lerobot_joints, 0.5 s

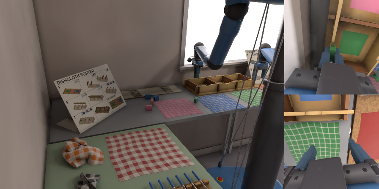R joints -8 7 106 0 -112 -22, 465 -164 112, 0 0 -100, 50 -86 0, 93. L joints 8 21 83 0 -104 -77, 560 282 100, 0 0 -100, -94 -35 0, 15. Torso joints 741. Base. Camera -1168 651 629, 92 4 -38, 4 -100 0
{"right_j1.pos": -7.7, "right_j2.pos": 6.7, "right_j3.pos": 105.6, "right_j4.pos": 0.1, "right_j5.pos": -112.0, "right_j6.pos": -22.5, "right_grip.pos": 98, "left_j1.pos": 8.0, "left_j2.pos": 21.4, "left_j3.pos": 83.0, "left_j4.pos": 0.2, "left_j5.pos": -104.1, "left_j6.pos": -77.4, "left_grip.pos": 16, "t1.pos": 741.0, "forward.pos": 0.0, "left.pos": 0.0, "turn_left.pos": 0.0}

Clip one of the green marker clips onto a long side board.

{"right_j1.pos": -7.7, "right_j2.pos": 6.7, "right_j3.pos": 105.6, "right_j4.pos": 0.1, "right_j5.pos": -112.0, "right_j6.pos": -22.5, "right_grip.pos": 98, "left_j1.pos": 8.0, "left_j2.pos": 21.1, "left_j3.pos": 81.1, "left_j4.pos": 0.2, "left_j5.pos": -101.8, "left_j6.pos": -77.4, "left_grip.pos": 0, "t1.pos": 741.0, "forward.pos": 0.0, "left.pos": 0.0, "turn_left.pos": 0.0}
